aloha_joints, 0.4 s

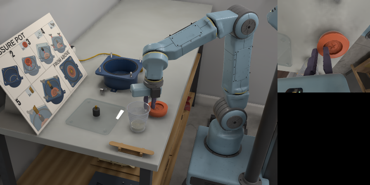R joints -23 1 15 112 -23 79 -104, 347 217 39, 1 1 -100, -87 -49 -1, 16. Torso joints 255. Camera 132 1173 732, 22 -81 -55, -96 -29 3
[-0.394, 0.014, 0.257, 1.956, -0.394, 1.371, -1.820, 0.22, 0.255]

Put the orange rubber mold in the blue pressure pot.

[-0.316, 0.023, 0.185, 1.720, -0.507, 1.664, -1.960, 0.00, 0.255]
